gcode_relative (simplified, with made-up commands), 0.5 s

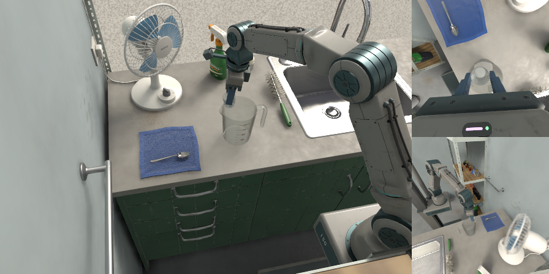R 352 -514 211, 10 -3 -99, -26 -96 0, 43. Camera 581 238 948, -13 -62 -77, -98 19 0

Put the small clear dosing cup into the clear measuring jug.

G91 G1 X-43.8 Y3.8 Z-1.7 A-0.1 B1.0 C0.1 S41.1
